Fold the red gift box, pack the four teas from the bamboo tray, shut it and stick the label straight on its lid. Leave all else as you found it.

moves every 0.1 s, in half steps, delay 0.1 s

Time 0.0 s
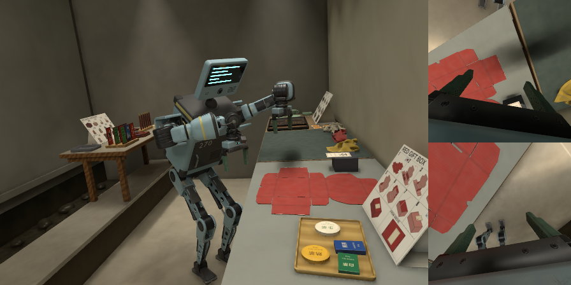C513 R517607578500600500421500438110e441562577 L587584649500600500579500561110e610543721

hold
R500494500e503506500 L500494500e502508494
R500482500e504514501 L500482500e506518489
R500468500e506510502 L500468500e507514488
R500454500498500499500e509498505 L499456502498500499500e503500487
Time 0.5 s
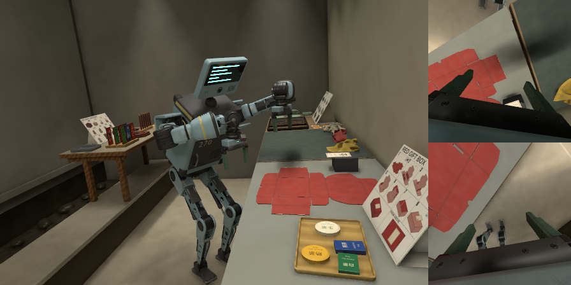C513 R517604578500600500421500438110e441563577 L587581649500600500579500561110e611545720

R500444500e511488506 L497446500e499490486
R500448500e511484506 L498448499e496486486
R500460500e508484506 L500460500e496484489
R500462500e507482508 L500462500e496480492
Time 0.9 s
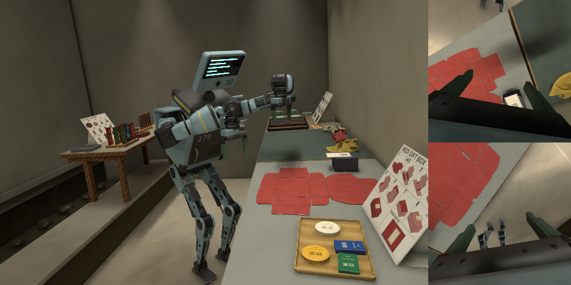C513 R517593578501600499421500438110e443561578 L586570649501600499579500561110e611543717

R500458500e507476508 L500458500e495474493
R499462502e507476508 L500462500e494476495
R500466500e505480509 L500464500e494478495
R500466500e508482512 L500464500e494478495
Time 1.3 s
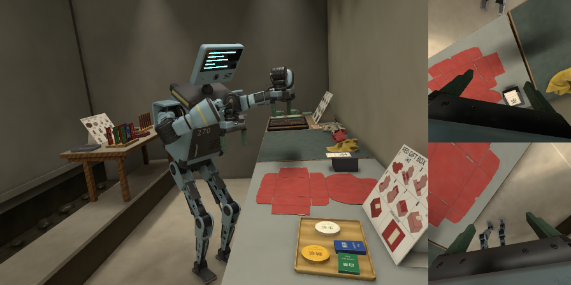C513 R517584578501600499421500438110e444557580 L586561649501600499579500561110e610538716

R500474500e507486513 L501474498e493480497
R500492500502500501500e508502512 L501492498502500501500e495494496
R500504500e508512506 L500502500
L500504500
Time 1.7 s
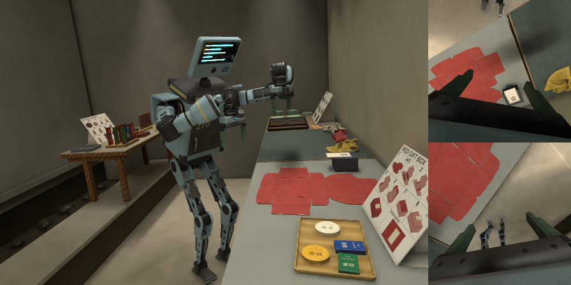C513 R517580578500600500421500438110e446554582 L587557649500600500579500561110e608535715

hold
hold
hold
B500499501
B501497503
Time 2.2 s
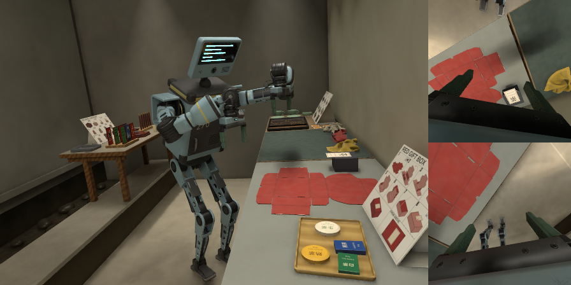C513 R517580578500600500421500438110e446555583 L587557649500600500579500561110e609535715

B502494505
B503490508
B503487511
B504484513
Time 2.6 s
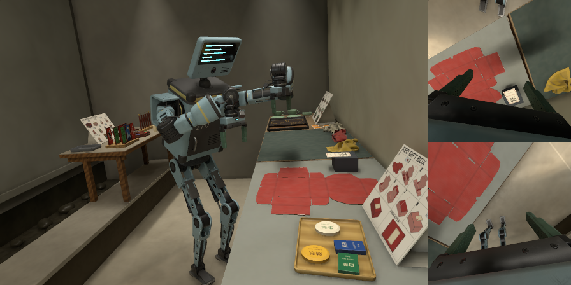C513 R517580577500600500422500437110e447555580 L586557648500600500578500562110e607535715

B505481515
B506479518
B507476520
B508474522
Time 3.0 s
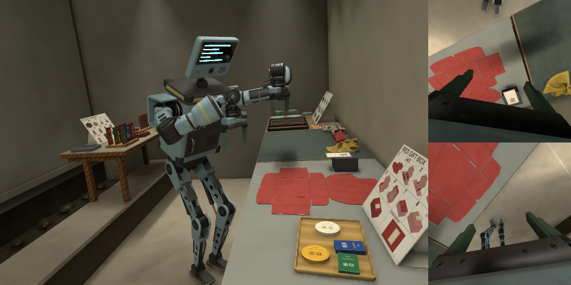C513 R519580572500600500425500434110e448555572 L584557647500600500575500566110e602535714

B508472524
B509470526
B509467528
B510466529
